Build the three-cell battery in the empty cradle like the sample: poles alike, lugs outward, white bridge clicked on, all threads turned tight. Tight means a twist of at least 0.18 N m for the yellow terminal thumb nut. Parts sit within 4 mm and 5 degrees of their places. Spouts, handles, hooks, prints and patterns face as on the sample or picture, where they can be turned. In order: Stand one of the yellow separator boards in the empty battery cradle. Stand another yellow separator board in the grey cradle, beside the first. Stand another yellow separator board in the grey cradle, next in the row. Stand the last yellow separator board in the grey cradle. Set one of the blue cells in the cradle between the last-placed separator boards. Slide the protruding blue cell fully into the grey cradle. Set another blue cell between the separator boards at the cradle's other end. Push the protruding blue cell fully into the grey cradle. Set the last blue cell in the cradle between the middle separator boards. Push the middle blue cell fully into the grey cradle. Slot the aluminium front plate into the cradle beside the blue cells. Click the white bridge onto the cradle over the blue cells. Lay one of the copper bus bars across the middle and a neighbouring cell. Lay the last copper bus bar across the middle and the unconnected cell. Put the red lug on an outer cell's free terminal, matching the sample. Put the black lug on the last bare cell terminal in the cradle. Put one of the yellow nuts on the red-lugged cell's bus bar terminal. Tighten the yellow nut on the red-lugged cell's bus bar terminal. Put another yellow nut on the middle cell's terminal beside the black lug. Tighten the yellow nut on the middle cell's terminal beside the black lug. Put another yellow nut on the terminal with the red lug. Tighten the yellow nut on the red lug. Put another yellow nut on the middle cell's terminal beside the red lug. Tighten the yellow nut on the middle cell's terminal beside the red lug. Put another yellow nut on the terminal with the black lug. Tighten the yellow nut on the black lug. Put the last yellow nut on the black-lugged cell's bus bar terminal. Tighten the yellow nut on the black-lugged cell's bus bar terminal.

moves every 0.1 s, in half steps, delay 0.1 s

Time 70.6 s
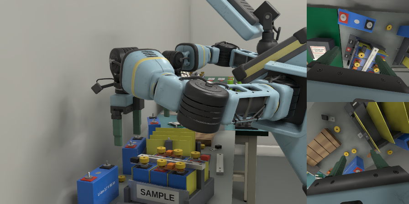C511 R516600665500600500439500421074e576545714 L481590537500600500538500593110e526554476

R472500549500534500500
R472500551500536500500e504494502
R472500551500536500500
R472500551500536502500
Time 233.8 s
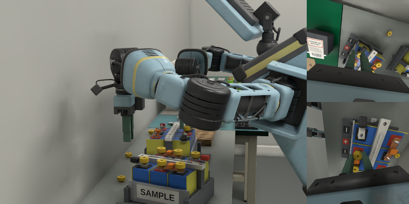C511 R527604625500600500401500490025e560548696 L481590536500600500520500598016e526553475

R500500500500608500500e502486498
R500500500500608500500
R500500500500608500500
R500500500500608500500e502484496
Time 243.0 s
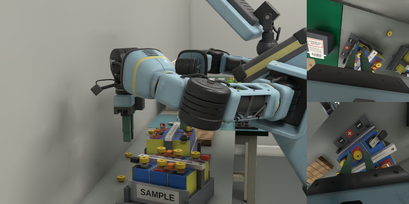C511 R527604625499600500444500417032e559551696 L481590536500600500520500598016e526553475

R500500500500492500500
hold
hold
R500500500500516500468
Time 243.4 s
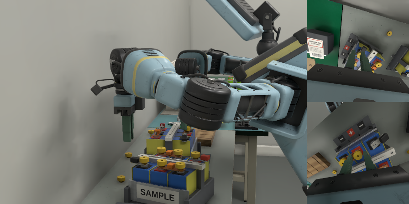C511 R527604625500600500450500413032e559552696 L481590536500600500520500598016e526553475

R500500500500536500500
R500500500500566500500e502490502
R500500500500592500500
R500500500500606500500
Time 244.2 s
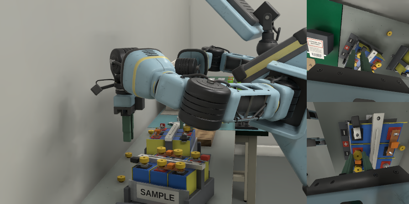C511 R527604625500600500400500510025e560548696 L481590536500600500520500598016e526553475

R500500500500608500500
R500500500502608500500e502484498
R500500500502608500500
R500500500500606500500
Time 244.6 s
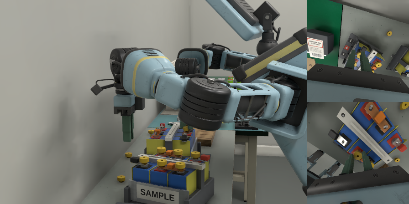C511 R527604625500600500438500578025e560546695 L481590536500600500520500598016e526553475

R500500500500608500500e504480498
R500500500500608500500
R500500500500608500500
R500500500500608500500
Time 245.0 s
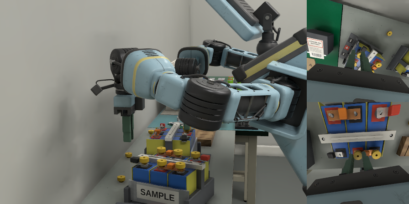C511 R527604625500600500512500599025e561542695 L481590536500600500520500598016e526553475

R500500500502606500500e503476494
R500498500502608500500
R500498500500608500500
R500498500500608498500
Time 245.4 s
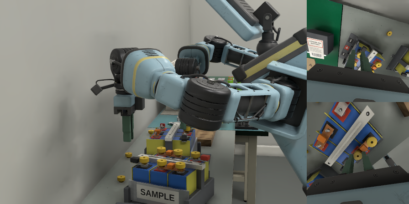C511 R527604625499600500580500561025e561538694 L481590536500600500520500598016e526553475

R500498500500602498500
R500498500500578500500
R500498500500552500500
R500498500500526500500
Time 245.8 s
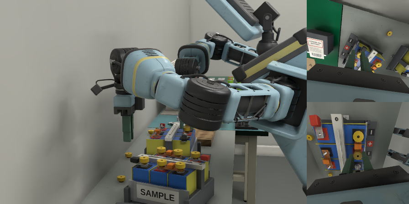C511 R527604625499600500600501500025e562535693 L481590536500600500520500598016e526553475

hold
hold
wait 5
R500496500500484500500
R500496500500464500510
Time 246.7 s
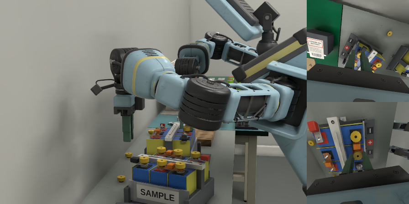C511 R527604625499600500600501493025e562534693 L481590536500600500520500598016e526553475

R500496500500434500508e498508502
R502498500500408500500
R500502500500394500500
R500502500500390500500
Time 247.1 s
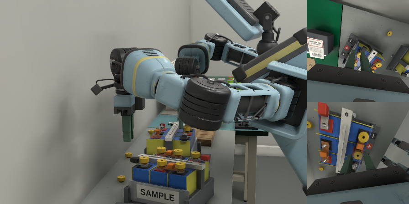C511 R527604625499600500593501537033e562536694 L481590536500600500520500598016e526553475

R500500500500390500500e496516502
R500500500500390500500
R500500500500392500500
R500502500500392500500
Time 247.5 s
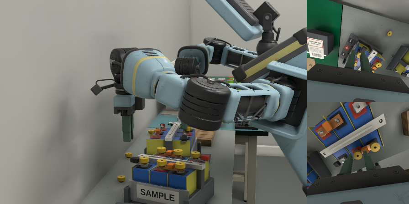C511 R527604625500600500537500593033e561541695 L481590536500600500520500598016e526553475

R500500500500392500500e498514504
R500500500500392500500
R500500500500392500500
R500500500500390500500e498512502
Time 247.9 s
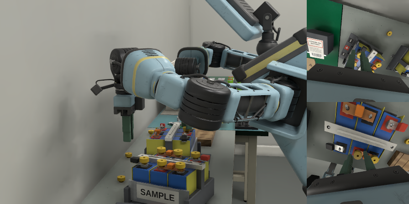C511 R527604625500600500459500591033e560544695 L481590536500600500520500598016e526553475

R500500500500390500500
R500500500500390500500
R500502500500392500500
R500500500500392500500e498512502
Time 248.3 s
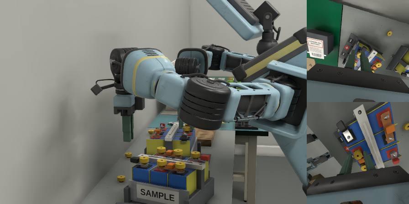C511 R527604625500600501406500533033e560547695 L481590536500600500520500598016e526553475

R500500500500390500500
R500500500500392500500
R500500500500392498500e498508498
R500500500500390498500
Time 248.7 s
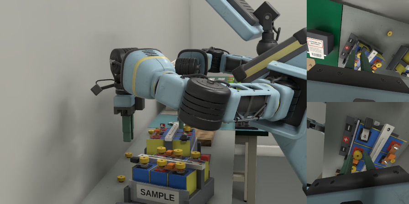C511 R527604625499600501411500455033e559550696 L481590536500600500520500598016e526553475

R500500500500390500500
R500500500500396500500
R500500500500420500500
R500500500500452500467
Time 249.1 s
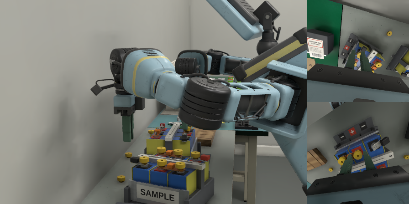C511 R527604625500600501469501405033e559553696 L481590536500600500520500598016e526553475

R500500500500490500500e500492498
R500500500500526500500
R500500500500564500500
R500500500500594500500
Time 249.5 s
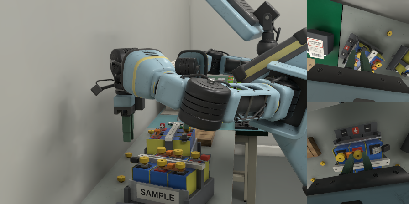C511 R527604625500600501481500402025e559552696 L481590536500600500520500598016e526553475

R500500500500606500500
R500500500500608500500
R500500500500608500500e502484500
R500500500500608500500
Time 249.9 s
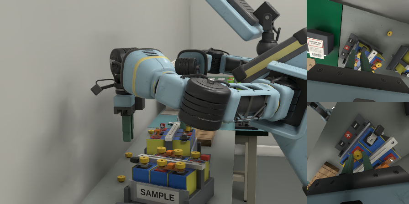C511 R527604625500600500420500440025e559551696 L481590536500600500520500598016e526553475

R500500500500608500500
R500500500500606500500
R500500500500606500500
R500500500500608500500e502482496
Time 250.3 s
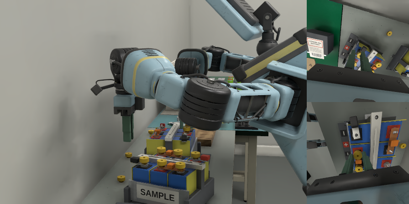C511 R527604625500600500401500515025e560548696 L481590536500600500520500598016e526553475

R500500500502608500500
R500500500502608500500
R500500500500608500500
R500500500500608500500
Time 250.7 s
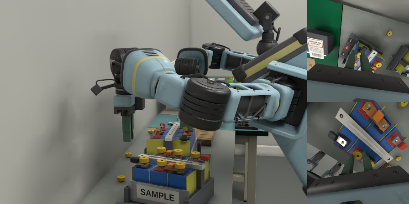C511 R527604625500600500441500581025e560545695 L481590536500600500520500598016e526553475

R500500500500608500500e504478496
R500500500502608500500
R500500500502608500500
R500500500500608500500
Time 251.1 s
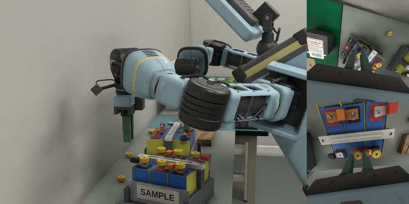C511 R527604625500600500517500599025e561541695 L481590536500600500520500598016e526553475

R500500500502606500500
R500500500502604500500
R500500500500582500500
R500498500500554500500
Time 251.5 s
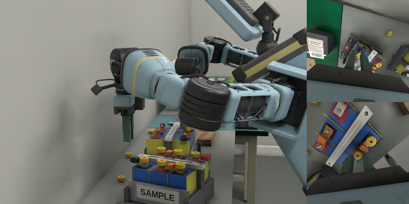C511 R527604625500600501581500559026e561538694 L481590536500600500520500598016e526553475

R500498500500526500500
Re502490498
hold
hold
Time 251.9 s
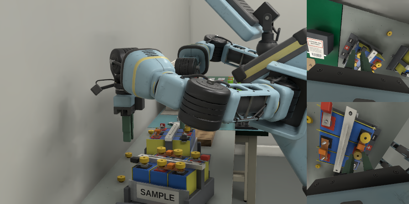C511 R527604625499600500593500537024e562537694 L481590536500600500520500598016e526553475

R500500500500524500500
R500500500500546500500
R500500500500538500500
hold
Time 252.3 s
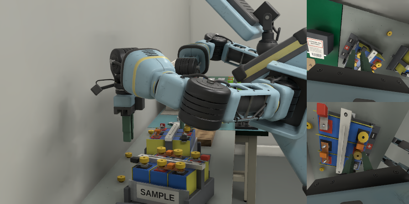C511 R527604625499600500597501522024e562535693 L481590536500600500520500598016e526553475

hold
hold
hold
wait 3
R500502502500528498500
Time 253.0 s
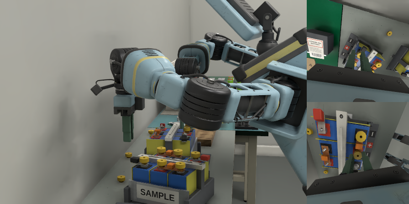C511 R527604625499600500599501516024e562535693 L481590536500600500520500598016e526553475

R500502502500548498500
R500502502500538500500
R500502500500518500500
hold
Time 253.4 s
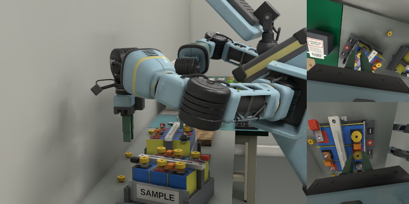C511 R527604625499600500600501495024e562534693 L481590536500600500520500598016e526553475

hold
R500500502500504500510
R500500502500504500509
hold
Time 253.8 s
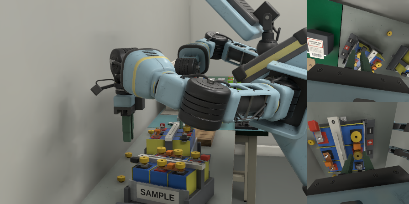C511 R527604625500600500600500494033e562534693 L481590536500600500520500598016e526553475

hold
hold
hold
R500486500
R500472502500498500509
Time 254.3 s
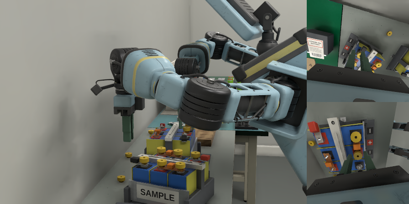C511 R527604625500600500600500493033e562534693 L481590536500600500520500598016e526553475

R498462518500490500500
R495460535500480500500
R493474551500472500500
R491492561500466500500
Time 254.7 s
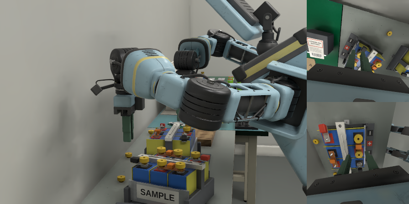C511 R527597629500600500600500500042e565532696 L481590536500600500520500598016e526553475

R492500565500464500500
R492500567500464500500
R490500567502464500500
R490502565500464500500
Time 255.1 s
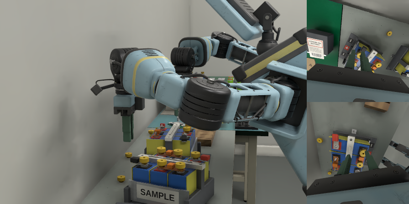C511 R525596642500600500597500526042e571535705 L481590536500600500520500598016e526553475

R490506565500464500500e529508532
R492510565500464500500e529512532
R492520565500464500500
R492536565500464500500
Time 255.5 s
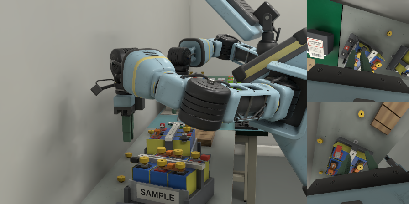C511 R523597657500600500586500550042e577538713 L481590536500600500520500598016e526553475

R490554565500464500500
R490568565500464502500
R492578565500464502500
R492580563500464500500
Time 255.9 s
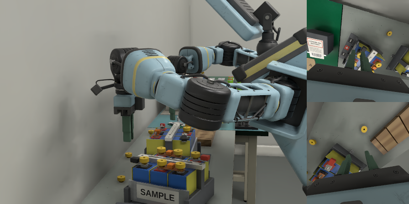C511 R521608671500600500570500572042e582546719 L481590536500600500520500598016e526553475

R491574557502468500500e511534513
R492562549502474502500e513522511
R495544535500480502500
R498526522500488500500
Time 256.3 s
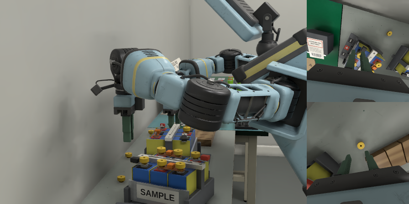C511 R519623683500600501551500586042e585554722 L481590536500600500520500598016e526553475

R501516510500494500500
R498504504
hold
hold
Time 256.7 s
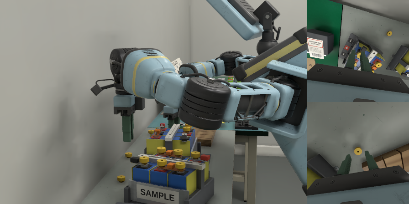C511 R519627687499600500546500589042e586556723 L481590536500600500520500598016e526553475

R500502500500504500500
R500504500500510500500
R498508502500516500500
R498510502500522500500
R498514502500524500500
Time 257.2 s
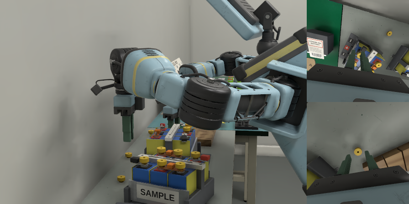C511 R519628687499600500552500586042e586556723 L481590536500600500520500598016e526553475

R498516502500522500500
R500520500500514500500
R500522500
R500516500
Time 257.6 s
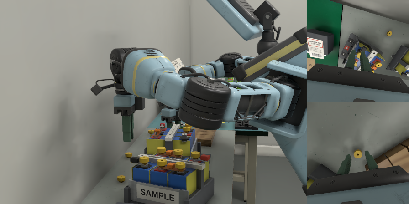C511 R518632687499600500564500577042e585558723 L481590536500600500520500598016e526553475

hold
hold
R500498500500500500460
R500498500500500500460
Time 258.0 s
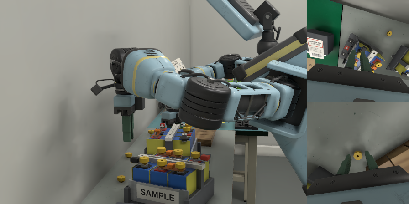C511 R518634687499600500564500577042e585559723 L481590536500600500520500598016e526553475

R500500500500500500460
hold
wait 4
R500492496500496500500
R497482488500490500500
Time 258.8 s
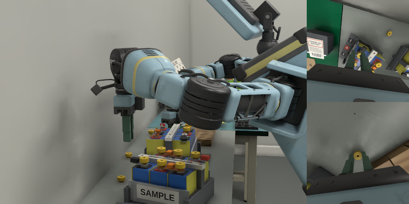C511 R518634687499600500564500577024e585559723 L481590536500600500520500598016e526553475

R492468479500480500500
R491460471500472498500
R489450465500466500500
R487444463500462500500
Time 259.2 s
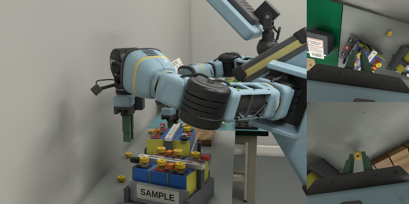C511 R517628683500600500553500585024e583557721 L481590536500600500520500598016e526553475

R486444461500462500500
R486444461500462500500e476468480
R488444461500462500500
R486442461500462500500
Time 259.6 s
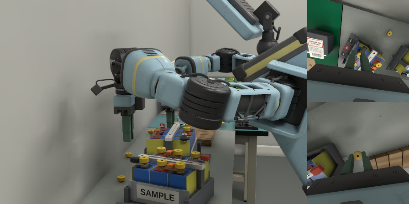C511 R514616675500600500527500596024e579551718 L481590536500600500520500598016e526553475

R486444461500464500500
R487446463500464500500
R487452463500462500500
R488460461500462500500
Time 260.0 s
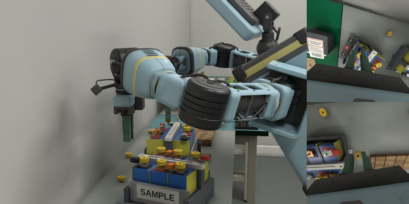C511 R512603666500600500500500600024e574546713 L481590536500600500520500598016e526553475

R486470461500462500500
R486480461500462500500
R486490461500462500500
R488498461500464500500
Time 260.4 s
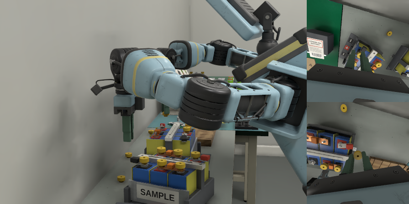C511 R509597658500600501471499596024e569543707 L481590536500600500520500598016e526553475

R489504463500464500500
R487508463500462500500e480502474
R489512465500466500500e482502476
R489512469500470500500
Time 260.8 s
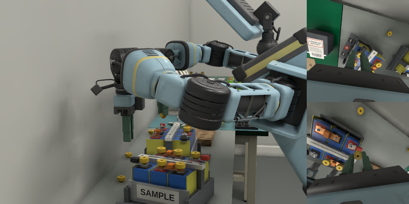C511 R506597650500600501446499584024e565544701 L481590536500600500520500598016e526553475

R492510479500478500500
R497508486500486500500
R497506494
hold
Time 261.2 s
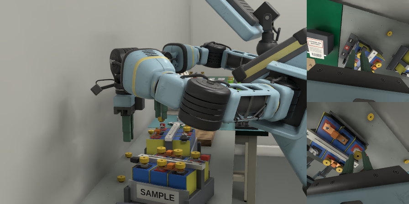C511 R505599645500600501432499574024e562545697 L481590536500600500520500598016e526553475

hold
hold
R504506498
R506512495498500500500
R504514498
